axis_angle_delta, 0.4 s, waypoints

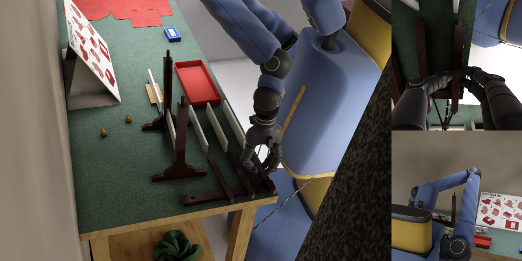R 350 265 24, -4 12 -99, -100 -4 4, 12, tips 0 -18 176, 15 16 177, -15 16 178. Base. Camera 830 1099 1010, -22 -71 -67, -97 24 6

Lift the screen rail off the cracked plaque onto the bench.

position: 0.0 0.0 0.3; gripper: 1.1; thumb: 0.0 -0.1 0.0; index: 0.0 0.1 0.0; middle: 0.0 0.1 0.0
base: 0.0 0.0 0.0
